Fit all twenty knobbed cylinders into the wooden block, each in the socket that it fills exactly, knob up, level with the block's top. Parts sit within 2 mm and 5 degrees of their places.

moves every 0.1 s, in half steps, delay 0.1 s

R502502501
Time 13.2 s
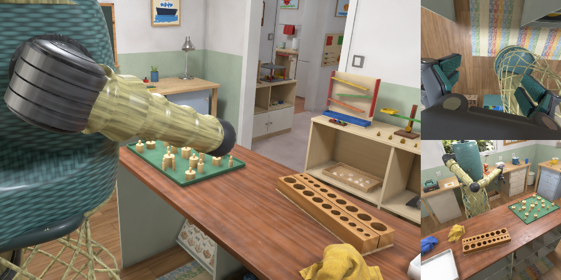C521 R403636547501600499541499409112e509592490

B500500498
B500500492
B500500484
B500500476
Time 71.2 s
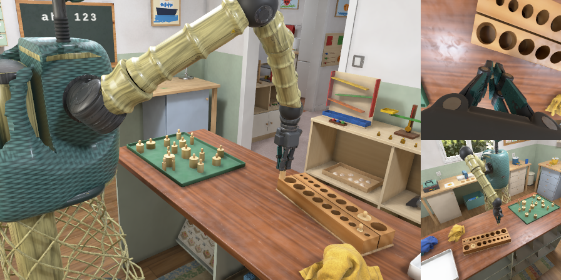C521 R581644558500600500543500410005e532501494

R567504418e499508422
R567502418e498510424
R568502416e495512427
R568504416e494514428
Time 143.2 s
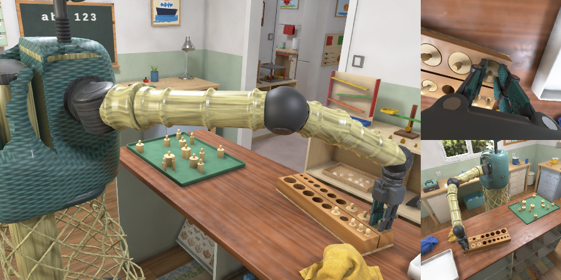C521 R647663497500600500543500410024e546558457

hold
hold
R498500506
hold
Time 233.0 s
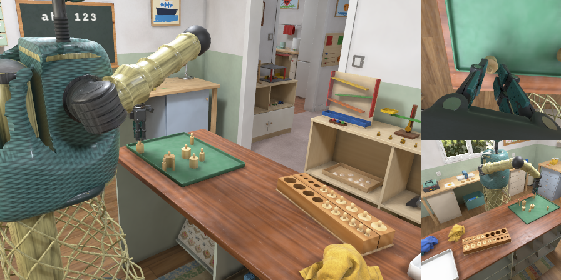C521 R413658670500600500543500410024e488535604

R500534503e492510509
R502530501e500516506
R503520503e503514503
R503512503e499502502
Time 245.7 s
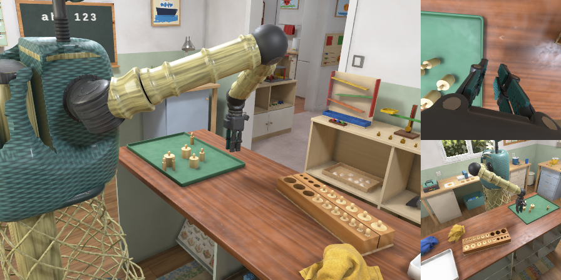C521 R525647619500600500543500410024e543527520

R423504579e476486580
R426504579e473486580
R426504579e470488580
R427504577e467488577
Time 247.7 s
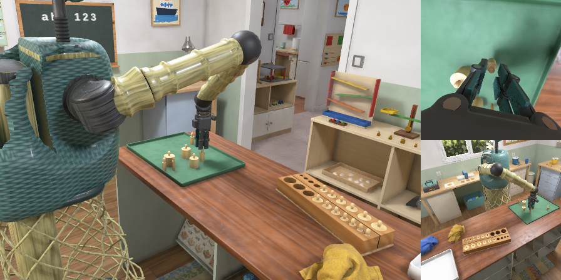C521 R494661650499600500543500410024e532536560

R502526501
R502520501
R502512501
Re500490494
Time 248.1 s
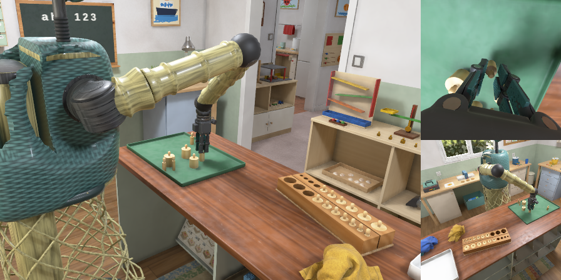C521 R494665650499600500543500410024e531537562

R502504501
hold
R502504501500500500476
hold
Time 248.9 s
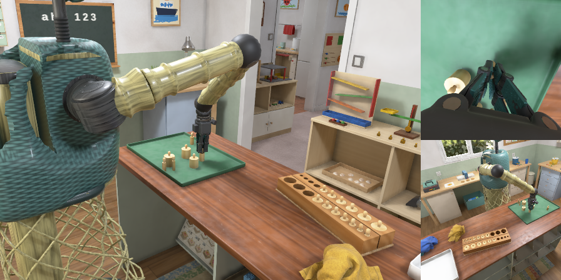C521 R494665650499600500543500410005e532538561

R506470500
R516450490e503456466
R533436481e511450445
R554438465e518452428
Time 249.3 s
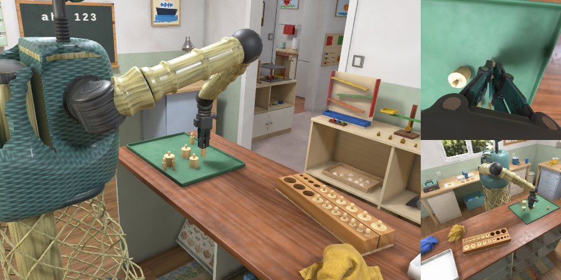C521 R497656648500600500543501410005e532533558

R572450454e523458416
R581464446e524470412
R586474445e522476411
R587484443e521482412
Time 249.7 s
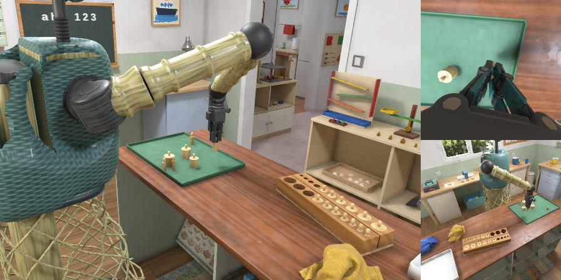C521 R512645637499600501543501410005e538527541

R587488443e518486415
R587494443e516490418
R588498442e514494417
R588502442e513498418
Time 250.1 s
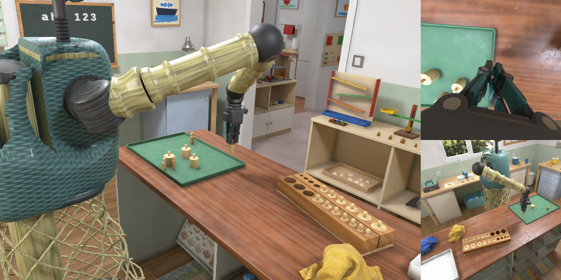C521 R534642622499600500543501410005e544528519

R590502443e510500421
R590504443e508500424
R588504442e506504426
R588502442e504504426
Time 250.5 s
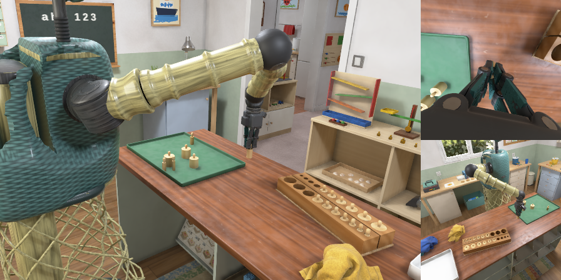C521 R554642609499600500543501410005e546531504

R588504442e502504430
R587504443e501504435
R587504443e500506436
R587504443e499508441
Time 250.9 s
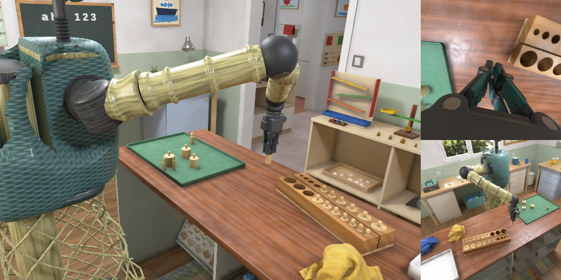C521 R573642595499600500543501410005e548534492

R590504443e498508442
R590504443e496506446
R587506443e497508449
R587506443e497510452
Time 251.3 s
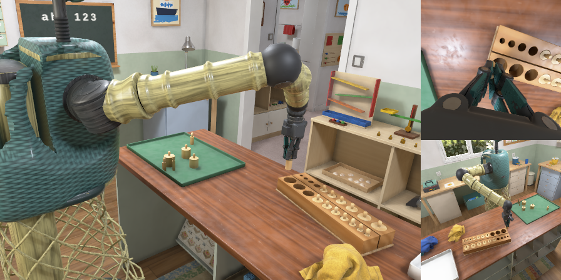C521 R592643582499600500543501410005e548539484

R588508444e497512458
R579510449e498510466
R567514457e498508472
R552518468e500508479
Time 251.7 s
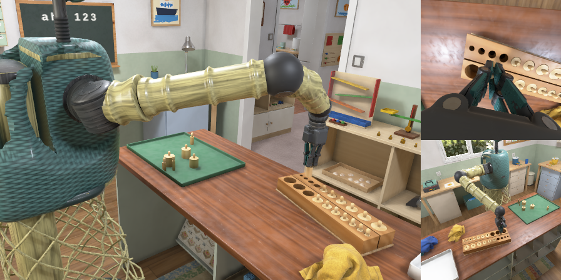C521 R608644571499600500543500410005e549542480

R537524479
R519528490
R508526499
R503516503
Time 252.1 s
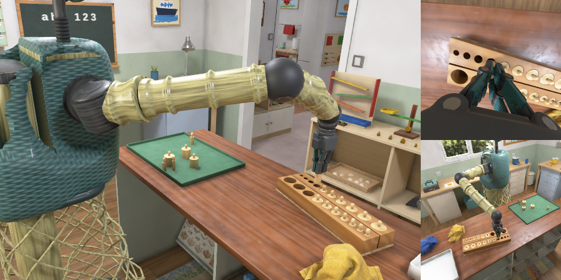C521 R614649566500600500543500410005e550546480

R500506503
hold
hold
hold
R500506503
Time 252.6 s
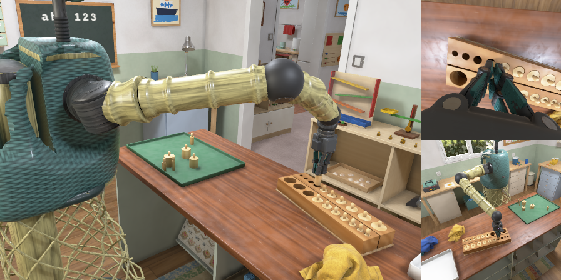C521 R614650566500600500543500410005e550546480

R500508503
R500508503
R502510501
R502510501
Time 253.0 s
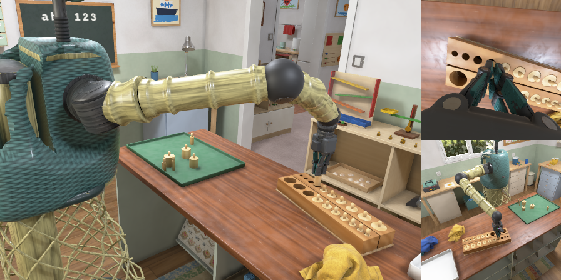C521 R614651566500600500543500410005e550547481

R503510503
R502510504
R500512503
R500512503
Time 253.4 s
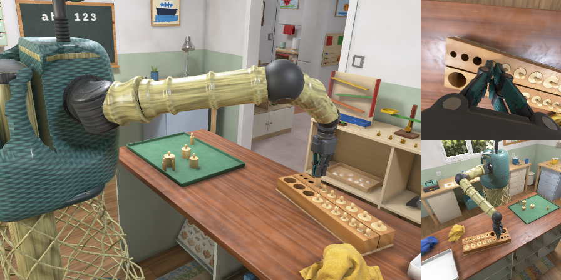C521 R614653567500600500543500410005e550547481

R502514501
R502514501
R502512501
R500512503
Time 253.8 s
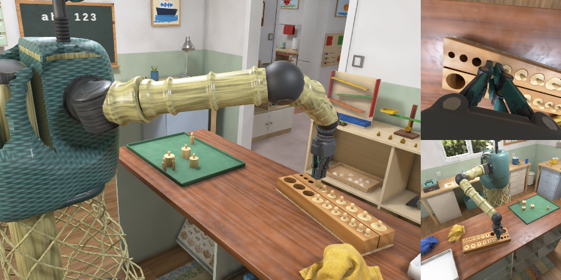C521 R614655567500600500543500410005e550548481

R500512503
R500514503
R503514503
R503514503500500500500
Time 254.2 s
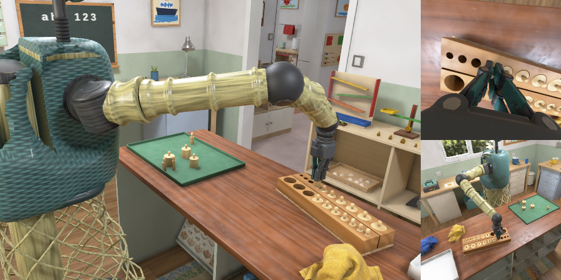C521 R614657567500600500543500410005e550549482

R500512503
R500512503
R503514503
R503514503
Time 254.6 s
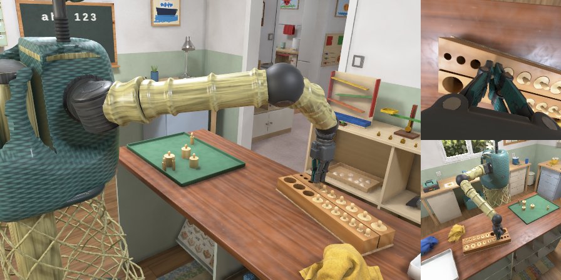C521 R614659567500600500543500410005e551550483

R502514501
R502512501
R502512501
R503512503
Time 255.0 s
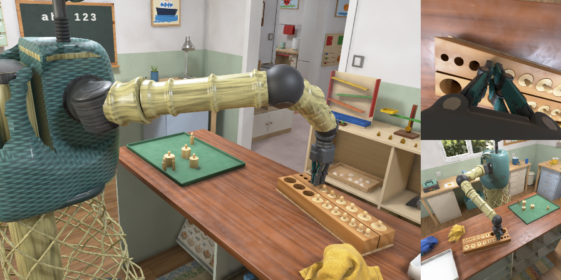C521 R614662567500600500543500410005e551551483

R503512503
hold
R502506501
hold
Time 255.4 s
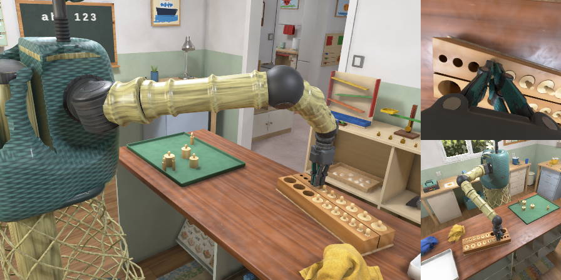C521 R614663567501600500543500410005e551551484

hold
R502506501500500500518
hold
hold
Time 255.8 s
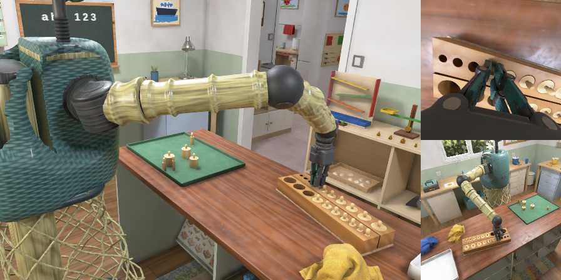C521 R614663567501600501543500410024e551551483

hold
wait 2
R502486504
R502468504
R499446504
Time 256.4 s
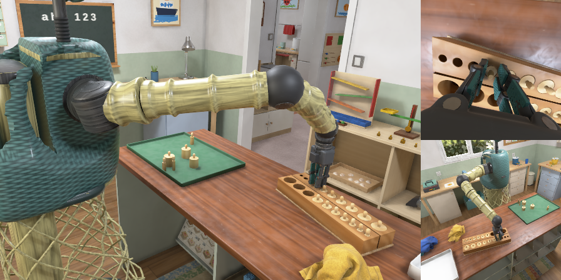C521 R614661567501600501543500410024e550549483

R495436506e488460468
R483446520e490466475
R470468535e491466489
R453488554e495470506
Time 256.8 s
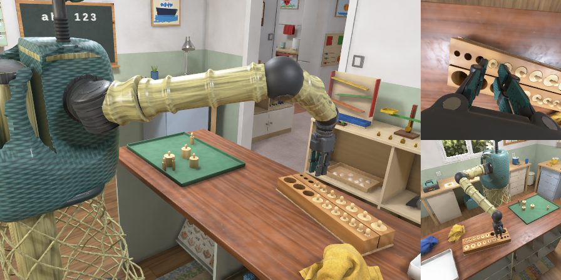C521 R611648569501600501543500410024e549543482

R437500569e495472517
R427502577e496474526
R426502579e496474531
R426502579499500502500e495474533
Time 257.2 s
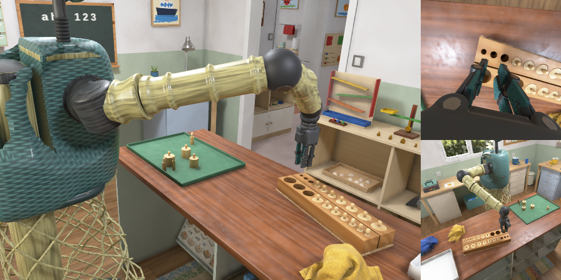C521 R597647584501600500543500410024e549539491

R426504579e496476539
R425504580e494476540
R426502579e492474543
R427504577e490476545
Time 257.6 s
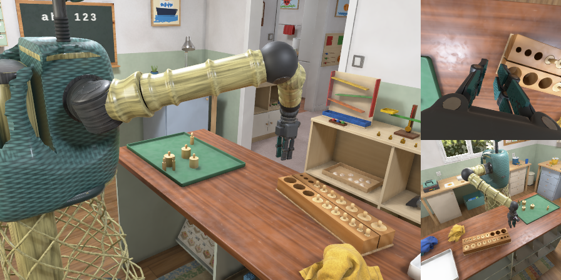C521 R582647599501600500543500410024e549537500

R426504579e489476549
R426504579e489478552
R426502579e487478555
R426504579500500500500e484480558
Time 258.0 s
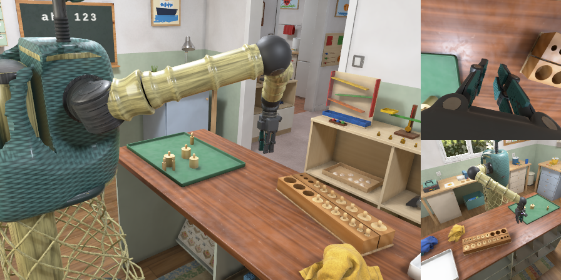C521 R565647616500600500543500410024e547534514

R426504579e483482559
R426504579e480482559
R426504579e477482562
R427504577e474482563
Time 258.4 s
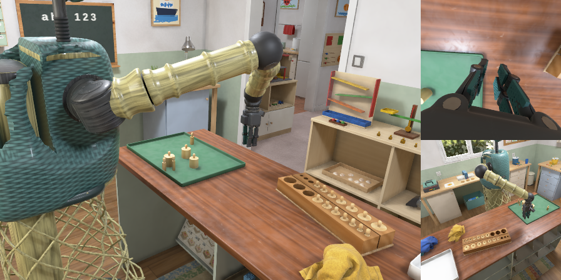C521 R548647634501600500543499410024e543533531

R427502580e472484566
R425504580e469486566
R426504579e467488565
R426504579e466490563
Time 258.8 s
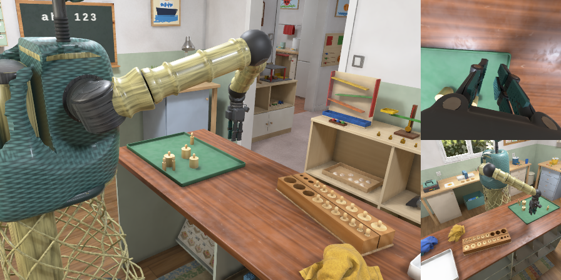C521 R531647651500600499543499410024e537533548

R427502577e463490563
R426504579e459494568
R425504580e455492567
R426504579e453496566
